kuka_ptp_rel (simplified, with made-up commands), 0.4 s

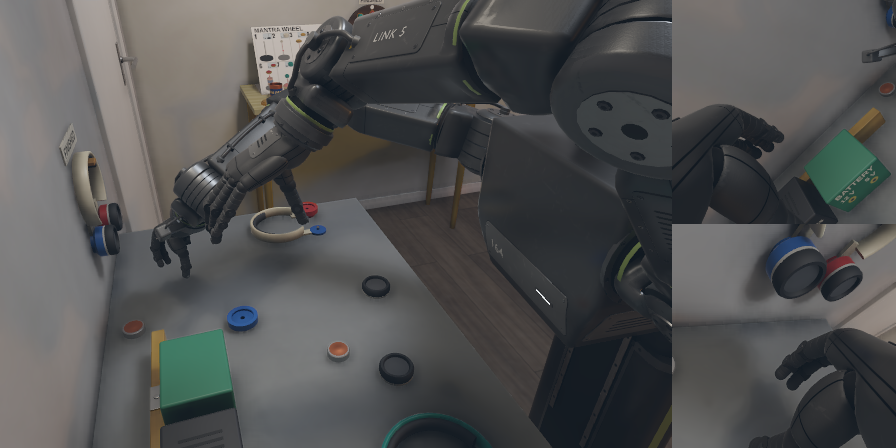R joints 104 41 -118 87 63 -74 104, 623 -291 84, 3 3 -100, 64 -77 0, 50, tips 12 8 104, 20 71 106, 5 70 105, -8 34 56, -18 32 50. L joints 142 13 -113 103 101 -68 85, 473 -29 308, 0 0 -100, -100 0 0, 81, tips 13 10 103, 18 -89 104, 3 -90 105, -11 -90 102, -24 -88 86. Torso joints 643. Base. Camera 495 452 587, -20 -84 -51, -97 23 0

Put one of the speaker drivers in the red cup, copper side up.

R: PTP_REL {A1 -4.46, A2 -13.69, A3 -0.63, A4 -18.40, A5 4.85, A6 2.91, A7 -2.02}
R: GRIP(49.2)
L: PTP_REL {A1 0.07, A2 -0.06, A3 0.05, A4 0.02, A5 0.05, A6 -0.05, A7 0.05}
